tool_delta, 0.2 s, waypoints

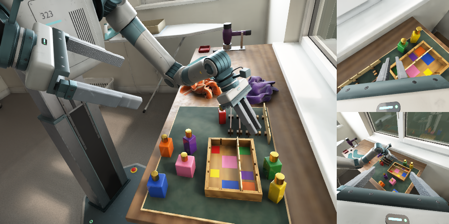R -117 177 394, 67 60 43, 33 28 -90, 128. L 225 503 570, 41 83 -37, -67 0 -74, 20. Camera 636, -8 56 82, 99 15 0

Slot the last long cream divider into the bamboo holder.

R500500500500500500500 L498478502515498479500
